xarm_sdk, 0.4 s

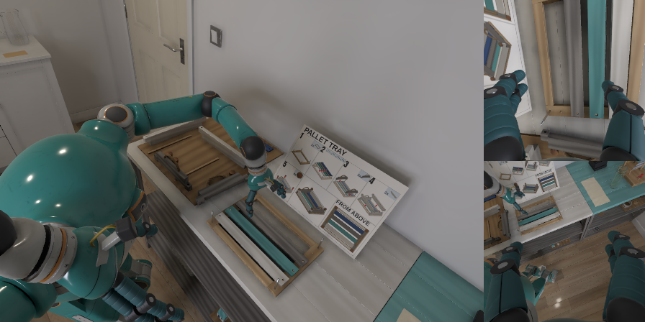R 283 -323 1258, 63 26 -73, 32 -95 -6, 126, tips 0 -75 146, 12 74 147, -12 74 147. L 559 85 934, 30 -11 -95, -84 -49 -22, 118, tips 0 68 146, 12 -67 147, -12 -67 147. Base. Camera 351 -550 1683, 12 74 -66, 99 -8 10
right.set_servo_cartesian([282.8, -323.4, 1258.3, -175.3, -42.7, 15.3])
right.set_gripper_position(850)
right.move_thumb(0.0, -74.9, 145.6)
right.move_index(11.5, 73.6, 146.7)
right.move_middle(-11.5, 73.6, 146.7)
left.set_servo_cartesian([559.2, 84.6, 933.8, -167.2, -13.9, -62.9])
left.set_gripper_position(799)
left.move_thumb(0.0, 68.5, 145.9)
left.move_index(11.5, -67.0, 146.5)
left.move_middle(-11.5, -67.2, 146.8)
base.move(0.0, 0.0, 0.0)

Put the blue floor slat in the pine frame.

right.set_servo_cartesian([282.8, -323.4, 1258.2, -175.5, -42.7, 15.3])
left.set_servo_cartesian([549.6, 180.3, 940.2, -160.3, -14.6, -62.2])
left.set_gripper_position(807)
left.move_thumb(0.0, 69.2, 145.9)
left.move_index(11.5, -67.1, 147.0)
left.move_middle(-11.5, -67.2, 147.2)
base.move(0.1, 0.0, 0.0)
